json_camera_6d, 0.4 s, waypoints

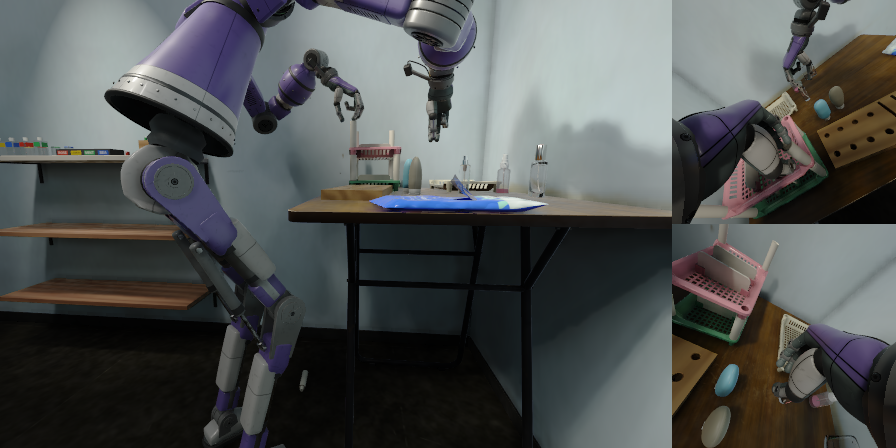R 285 -256 883, 0 99 16, 36 -15 92, 24, tips 15 27 124, 24 66 125, 7 66 125, -10 40 66. L 42 -359 1022, 4 99 16, -99 2 14, 23, tips 15 -26 124, 23 -64 124, 6 -65 124, -10 -40 66. Base. Camera 806, 0 -99 -16
{"right": {"position": [0.285, -0.256, 0.883], "rotation": [-0.933, -0.059, 0.355, 0.360, -0.148, 0.921], "gripper": 0.024, "thumb": [0.015, 0.027, 0.124], "index": [0.024, 0.066, 0.125], "middle": [0.007, 0.066, 0.125], "ring": [-0.010, 0.040, 0.066]}, "left": {"position": [0.042, -0.359, 1.022], "rotation": [-0.139, 0.162, -0.977, -0.989, 0.017, 0.144], "gripper": 0.023, "thumb": [0.015, -0.026, 0.124], "index": [0.023, -0.064, 0.124], "middle": [0.006, -0.065, 0.124], "ring": [-0.010, -0.040, 0.066]}, "base": [0.000, 0.000, 0.000]}

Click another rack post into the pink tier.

{"right": {"position": [0.286, -0.257, 0.884], "rotation": [-0.933, -0.059, 0.355, 0.360, -0.148, 0.921], "gripper": 0.024, "thumb": [0.015, 0.027, 0.124], "index": [0.024, 0.067, 0.125], "middle": [0.007, 0.066, 0.125], "ring": [-0.010, 0.040, 0.066]}, "left": {"position": [0.042, -0.367, 1.021], "rotation": [-0.139, 0.164, -0.977, -0.990, -0.020, 0.138], "gripper": 0.031, "thumb": [0.015, -0.026, 0.124], "index": [0.024, -0.072, 0.127], "middle": [0.006, -0.071, 0.127], "ring": [-0.010, -0.040, 0.066]}, "base": [0.000, 0.000, 0.000]}
